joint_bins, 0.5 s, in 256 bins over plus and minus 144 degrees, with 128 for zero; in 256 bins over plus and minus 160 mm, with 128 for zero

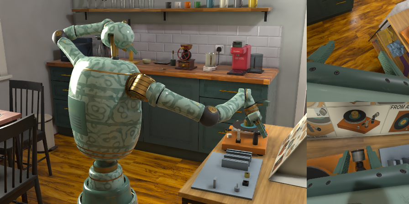R joints 62 49 -41 73 68 -118 -77, 583 -541 101, 14 -53 -84, -84 -51 18, 41. L joints 36 125 8 127 -77 67 6, 411 320 442, 66 -16 -73, -24 -97 0, 110. Torso joints 282. Base. Camera -807 -1450 724, 59 76 -28, 79 -62 -1

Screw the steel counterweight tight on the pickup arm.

97 145 145 144 118 186 134 96 128 128 128 128 128 128 128 255 127 128 128 128
